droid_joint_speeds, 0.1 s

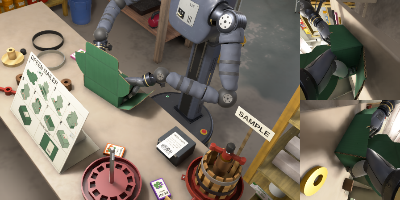R joints 32 45 -52 101 67 -32 -81, 568 -126 26, 75 9 -65, -13 99 -1, 4, tips 15 37 123, 20 56 125, 5 57 125, -12 59 122, -27 58 109. L joints 23 35 -53 114 13 -44 -34, 521 68 27, 78 12 -62, -13 99 4, 15, tips 15 -31 125, 19 -62 125, 4 -61 125, -12 -62 122, -27 -64 109. Torso joints 688. Base. Camera 1146 917 1140, -47 -50 -73, -79 61 10

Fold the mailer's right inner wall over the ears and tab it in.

[-0.02, 0.01, 0.02, 0.03, -0.01, 0.00, 0.01, 1.00, 0.000, 0.000, 0.000, 0.000, 0.000, 0.000, 0.000, 0.000, 0.000, 0.000, 0.000, 0.000, 0.000, 0.000, 0.000, -0.10, -0.17, 0.25, 0.26, -0.27, -0.54, 0.29, 0.78, 0.000, 0.000, 0.000, 0.000, 0.000, 0.000, 0.000, 0.000, 0.000, 0.000, 0.000, 0.000, 0.000, 0.000, 0.000, 0.000, 0.000, 0.000, 0.00]
